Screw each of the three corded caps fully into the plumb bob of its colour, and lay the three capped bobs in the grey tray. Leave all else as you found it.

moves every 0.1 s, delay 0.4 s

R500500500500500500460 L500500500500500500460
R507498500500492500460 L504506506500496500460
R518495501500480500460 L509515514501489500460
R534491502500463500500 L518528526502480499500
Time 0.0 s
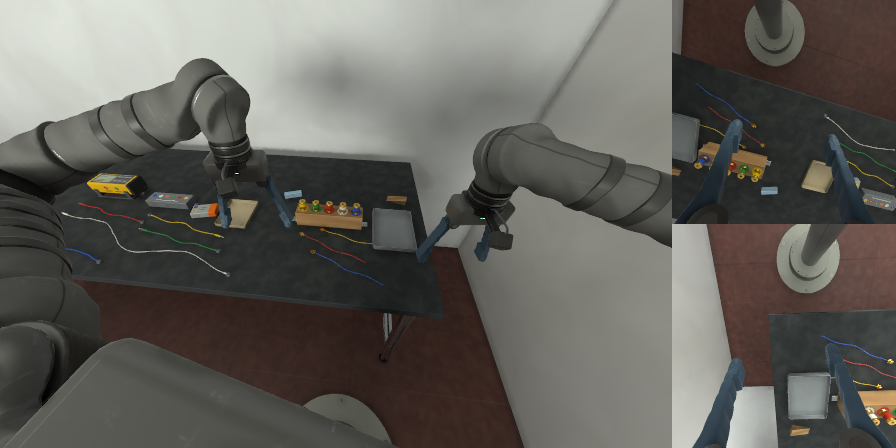C546 R566606328500600500400500498124e630550275 L455591341500600500400500498124e378547318

R548488502500447500500 L526540537503472498460
R558485502500435500460e518519474 L531549545504466498460
R564484502500429499460e516521474 L534553550504462497460
R561485502500432499460 L535555551504461497460
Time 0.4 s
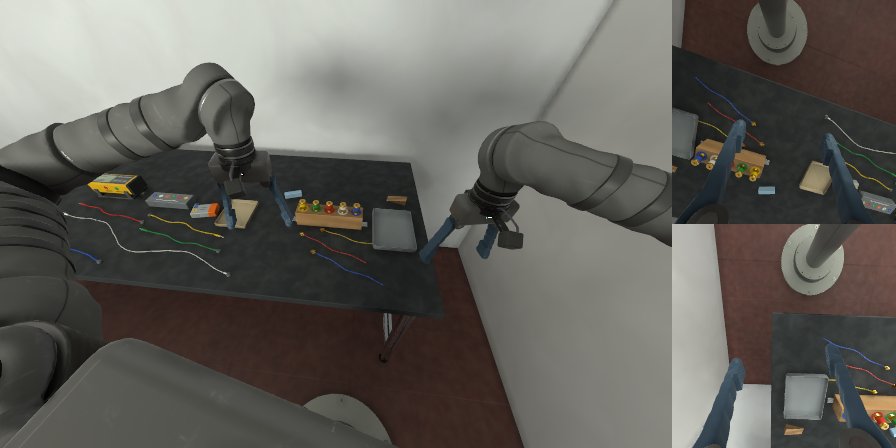C546 R569608327500600500401500486123e631554273 L457597342500600500400500491103e379551317

R554487502500440499469e511510480 L535556552504460496460
R541490502500454499500e508502485 L535556552504461496461
R528493501500468499500 L535556552505461495500
R517496500500481499500 L535556551505462495500
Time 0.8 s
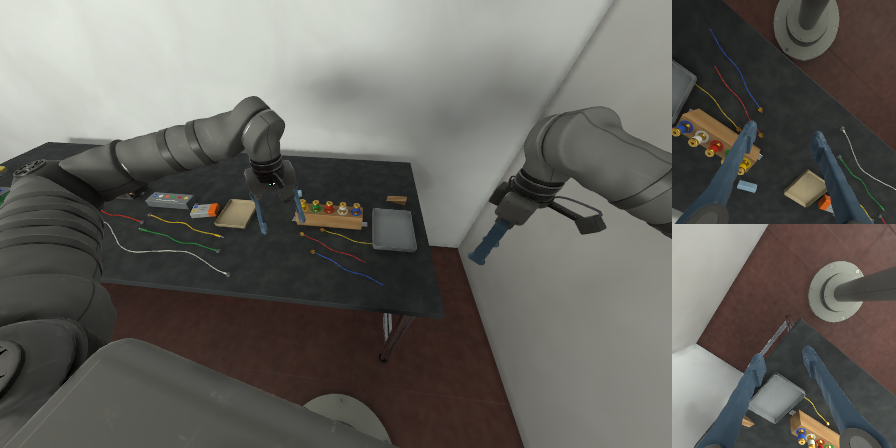C546 R587601329499600500432500427046e636556266 L466608357501600503410503457082e387555326

L534557549504464495500
L529554543503471496500
L523549534503479497500e532526506
L516538524503487498500
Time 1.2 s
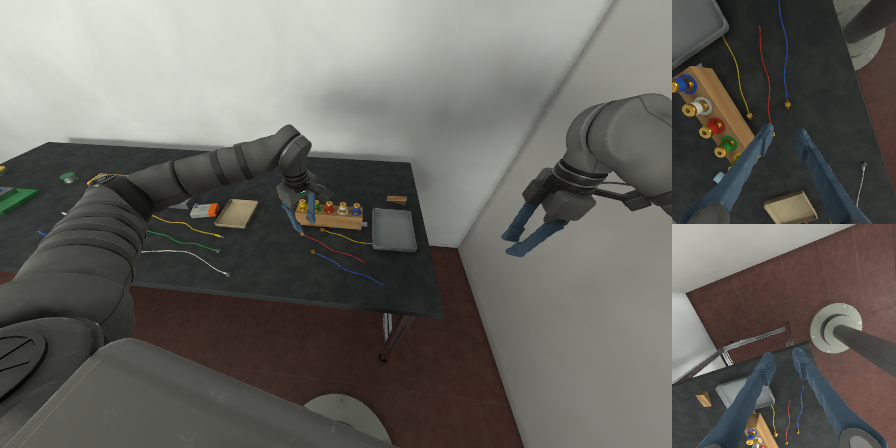C546 R600597330500600500475500403028e639558261 L477626374503600507436507423034e399567332

L511526516
L506515509502496499500
L503507505
hold
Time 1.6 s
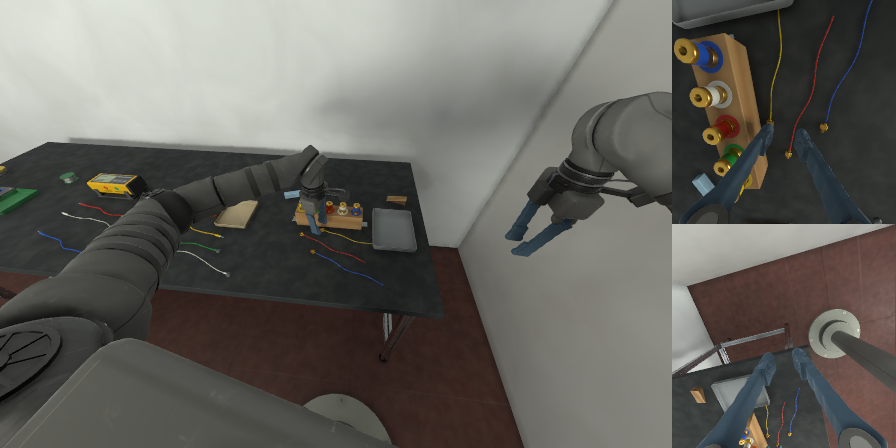C546 R601597330500600500480500402028e640558260 L486642386504599510463511408034e412578336

L500501501
hold
hold
L500504501500501500500
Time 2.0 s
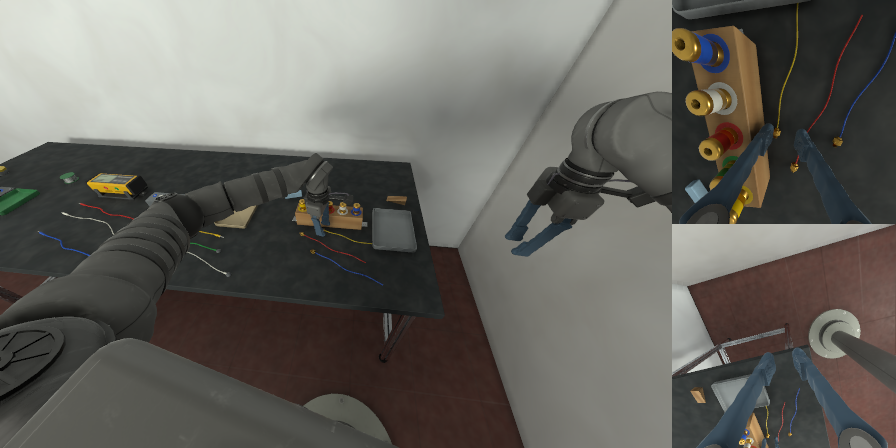C546 R601597330500600500480500402028e640558260 L488647390504599512467513406034e416581336

L501509502500502500500
L501513503
L501515503
L501513502500501500500
L501511501
